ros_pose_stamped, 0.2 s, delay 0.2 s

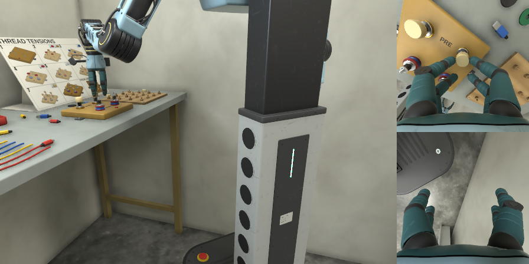R 134 -260 528, 22 -1 -98, 88 -42 20, 112, tips 19 -66 131, 19 66 131, -19 66 131, -19 -66 131. L 424 412 907, 0 0 -100, 99 -17 0, 23, tips 19 19 132, 19 -20 131, -19 -17 131, -19 18 131. Base. Camera -653 503 1076, 86 -40 -31, -42 -91 -1
right_pose: {position: {x: 0.1341, y: -0.2603, z: 0.5277}, orientation: {x: 0.839, y: 0.534, z: 0.089, w: 0.064}}
right_gripper: {position: 0.1117}
right_thumb: {thumb_x: 0.0186, thumb_y: -0.0659, thumb_z: 0.1311}
right_index: {index_x: 0.0186, index_y: 0.0657, index_z: 0.1312}
right_middle: {middle_x: -0.0186, middle_y: 0.0657, middle_z: 0.1312}
right_ring: {ring_x: -0.0186, ring_y: -0.0658, ring_z: 0.1312}
left_pose: {position: {x: 0.4241, y: 0.4123, z: 0.9075}, orientation: {x: -0.765, y: -0.644, z: 0.001, w: 0.001}}
left_gripper: {position: 0.0232}
left_thumb: {thumb_x: 0.0190, thumb_y: 0.0189, thumb_z: 0.1316}
left_index: {index_x: 0.0186, index_y: -0.0205, index_z: 0.1313}
left_middle: {middle_x: -0.0186, middle_y: -0.0175, middle_z: 0.1310}
left_ring: {ring_x: -0.0186, ring_y: 0.0179, ring_z: 0.1309}
base: {forward: 0.0000, left: 0.0000, turn_left: 0.000}

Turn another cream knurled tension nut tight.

right_pose: {position: {x: 0.1342, y: -0.2603, z: 0.5277}, orientation: {x: 0.839, y: 0.534, z: 0.090, w: 0.065}}
right_thumb: {thumb_x: 0.0186, thumb_y: -0.0658, thumb_z: 0.1312}
right_ring: {ring_x: -0.0186, ring_y: -0.0657, ring_z: 0.1312}
left_pose: {position: {x: 0.4119, y: 0.4200, z: 0.9068}, orientation: {x: -0.954, y: -0.301, z: 0.001, w: 0.002}}
left_gripper: {position: 0.0048}
left_thumb: {thumb_x: 0.0190, thumb_y: 0.0076, thumb_z: 0.1277}
left_index: {index_x: 0.0186, index_y: -0.0049, index_z: 0.1263}
left_middle: {middle_x: -0.0186, middle_y: -0.0036, middle_z: 0.1262}
left_ring: {ring_x: -0.0186, ring_y: 0.0047, ring_z: 0.1262}
